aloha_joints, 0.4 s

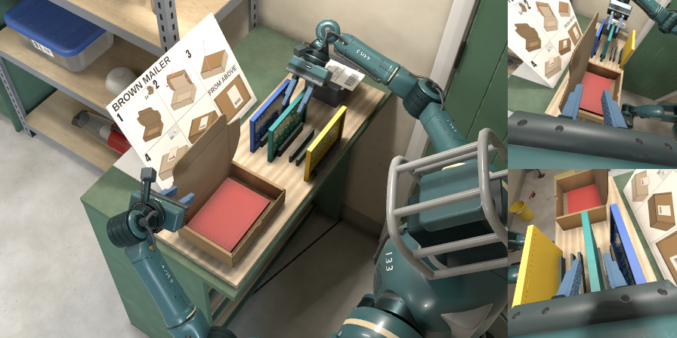R joints 79 47 -56 56 -62 99 -75, 560 -290 148, -1 76 -65, 100 0 0, 36. L joints 76 31 -28 70 -80 98 -42, 567 160 266, 11 -82 -57, -99 -14 1, 32. Torso joints 314. Base. Camera 4 696 1393, 34 -49 -81, -82 -57 0
[1.327, 0.534, -0.489, 1.217, -1.404, 1.708, -0.737, 0.29, 1.375, 0.822, -0.976, 0.973, -1.078, 1.722, -1.317, 0.33, 0.314, 0.000, 0.000, 0.000]

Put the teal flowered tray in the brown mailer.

[1.327, 0.534, -0.489, 1.217, -1.404, 1.708, -0.737, 0.29, 1.354, 0.830, -0.975, 0.995, -1.077, 1.701, -1.315, 0.00, 0.314, 0.000, 0.000, 0.000]
